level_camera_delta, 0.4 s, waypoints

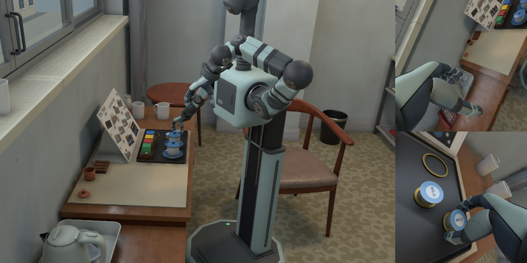R -74 1020 2184, 0 100 0, -70 0 71, 49, tips 12 9 105, 20 70 106, 6 70 106, -8 34 53. L 38 523 1353, 16 98 -6, 92 -18 -35, 70, tips 13 2 105, 17 -81 105, 3 -81 105, -11 -81 102. Base. Camera 1678, 2 42 91, 100 -4 0

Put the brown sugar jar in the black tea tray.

R501490501500500499502t500499500i500501500m500501500r500500502 L500500499500500500501t500501500i500500500m500500500r500500500 B500500500
